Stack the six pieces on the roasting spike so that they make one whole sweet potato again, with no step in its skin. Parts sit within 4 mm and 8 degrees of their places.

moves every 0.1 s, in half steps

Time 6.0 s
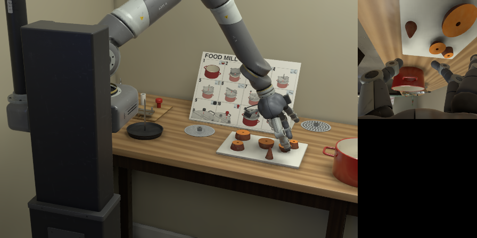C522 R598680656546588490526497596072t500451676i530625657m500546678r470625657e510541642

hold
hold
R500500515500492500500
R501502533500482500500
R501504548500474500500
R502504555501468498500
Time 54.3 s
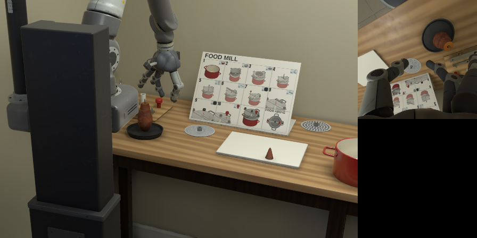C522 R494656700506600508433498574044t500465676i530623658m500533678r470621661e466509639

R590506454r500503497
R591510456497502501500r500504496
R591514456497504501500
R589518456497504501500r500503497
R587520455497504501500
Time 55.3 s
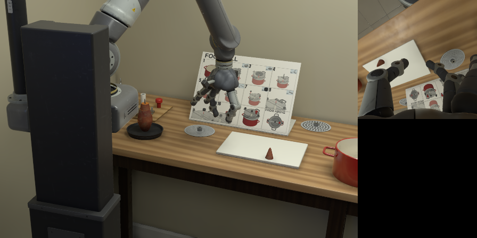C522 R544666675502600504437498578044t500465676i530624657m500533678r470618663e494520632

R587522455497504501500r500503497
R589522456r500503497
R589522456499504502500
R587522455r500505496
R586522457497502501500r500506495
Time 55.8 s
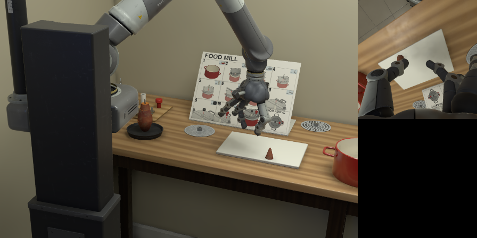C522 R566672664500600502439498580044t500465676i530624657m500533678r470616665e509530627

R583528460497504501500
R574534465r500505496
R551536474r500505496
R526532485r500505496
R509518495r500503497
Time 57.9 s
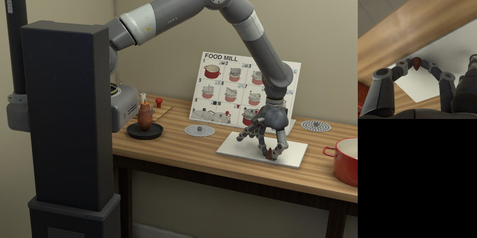C522 R583693656499600501442498581018t500477676i530624658m500518678r470624658e524550626

Ri500492506m500489495r500492506
R498496499i500492506m500488496r500492506
R498476499t500508498i500492506r500492506
R497454503i500492505m500489496r500492505
R476438511i500492505r500492505
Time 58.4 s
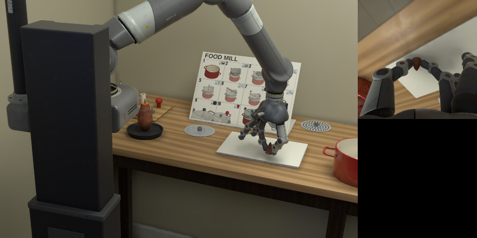C522 R582688656499600501442498581017t500477676i530612667m500517678r470611667e522547625

R453434523500498500500i500492505r500492505
R430444535499496502500i500492505r500492505
R416456544499494502500i500492505r500492505
R410464548i500491504r500491504
R408466547499496502500
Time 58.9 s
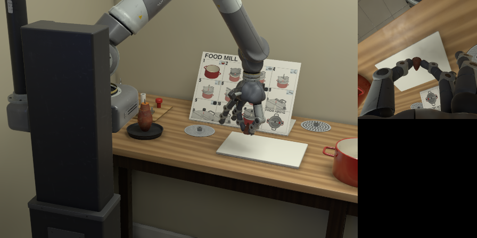C522 R560672667499600501439498579017t500477676i530598675m500517678r470598675e508530628

R406468546499494502500i500495502r500495502
R406468546499494502500
R408468547500494500500
R408468547500496500500
R408468547499496502500
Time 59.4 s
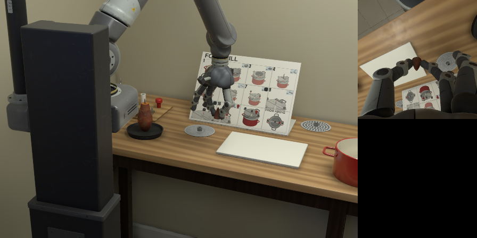C522 R534663680500600501435499576017t500477676i530595676m500517678r470595676e493519633

R408468545499494502500
R408468545499494502500
R408468545499496502500
R408472547499494502500
R405476548
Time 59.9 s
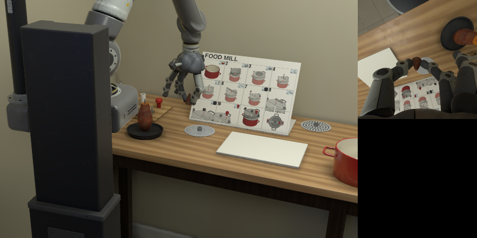C522 R511656691499600501431499573017t500477676i530595676m500517678r470595676e478512635

R405482548500496500500
R405488548500494500500
R405492548501494503500
R405496548501494503500
R406500546500494500500
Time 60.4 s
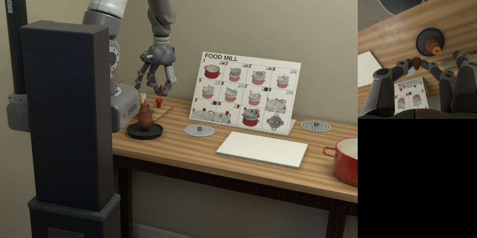C522 R482652706499600501427499569017t500477676i530595676m500517678r470595676e467510640

R411506544500494500500
R433512534
R458516521
R483512510
R495504502
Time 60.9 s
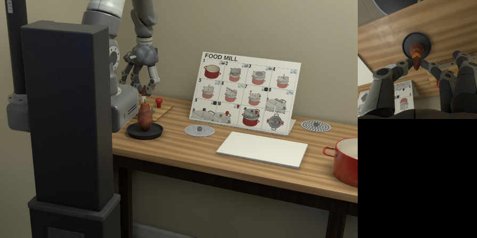C522 R469655713499600501426499567017t500477676i530595676m500517678r470595676e462513646

hold
hold
hold
hold
R502510501
R502522501
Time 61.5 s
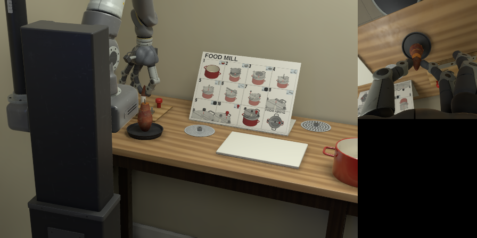C522 R469656712499600501426499567017t500477676i530595676m500517678r470595676e462513647

R502528501
R502528501
R500524500
R500520500
R500512500
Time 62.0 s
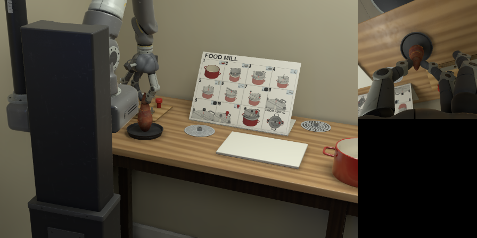C522 R469663713499600501426499567017t500477676i530595676m500517678r470595676e464516651

R501504498
hold
hold
Rt500506498m500492497
R500502500t500502499m500497499
Rt500499500m500501500
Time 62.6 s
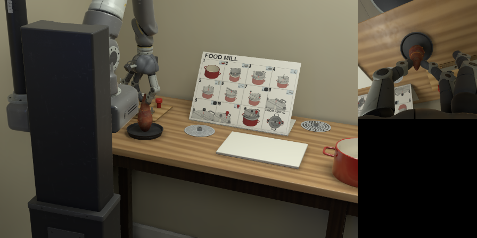C522 R469664713499600501426499567017t500477676i530595676m500518678r470595676e464517652

R500498500t500498500m500502500
R500478500t500496500m500503500
R499454497t500495500m500504500
R496430483t500488500i500514493m500513500r500514493
R493416466t500481500i500517491m500520500r500520489
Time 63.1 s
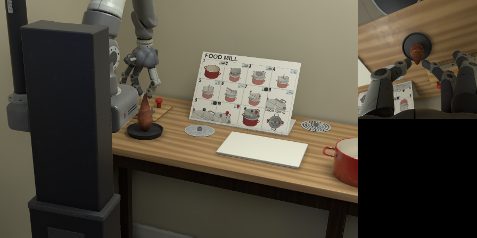C522 R469657712499600501426499567026t500473676i530595676m500522678r470595676e462512645

R486422446t500477500i500520488m500525500r500522486
R482438431t500483500i500517488r500516489
R483458438i500513490r500512491
R490474457i500509493
R496488479r500504497
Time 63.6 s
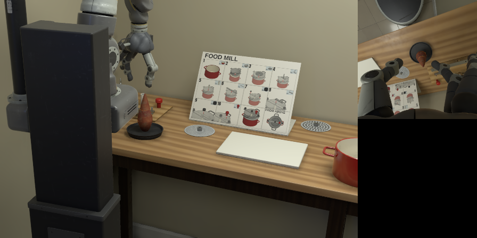C522 R465639696499600502426498567074t500450676i530622659m500548678r470623658e454502625

hold
Ri500501499
hold
Rr500502498
hold
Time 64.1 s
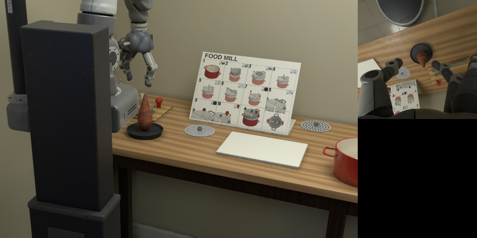C522 R465639696499600501426498567075t500450676i530625657m500548678r470623659e454501625

hold
hold
Rr500503497
hold
hold
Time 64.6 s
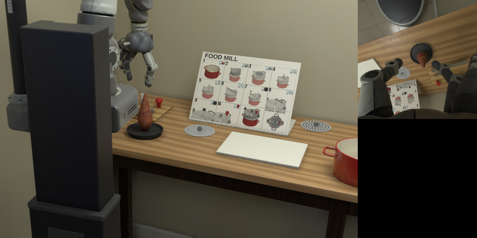C522 R465639696499600501426499567075t500450676i530625657m500548678r470623659e454501625

done
